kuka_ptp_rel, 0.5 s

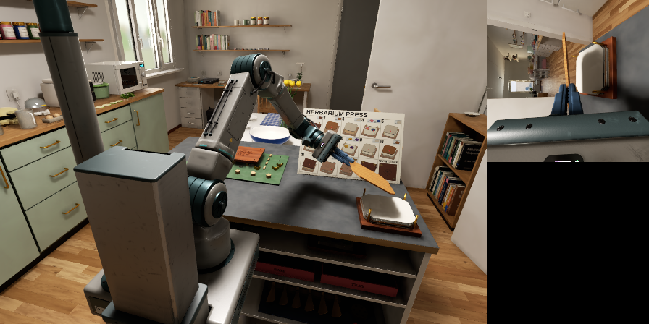R joints 11 41 -14 96 -64 74 27, 470 -376 168, -43 -83 -35, -10 43 -90, 3. Torso joints 515. Base. Camera -451 -258 560, 87 25 -42, 27 -96 -1

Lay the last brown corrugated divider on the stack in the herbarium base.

PTP_REL {A1 -0.08, A2 10.39, A3 -6.33, A4 1.29, A5 -9.23, A6 -3.43, A7 21.90}
GRIP(0.0)
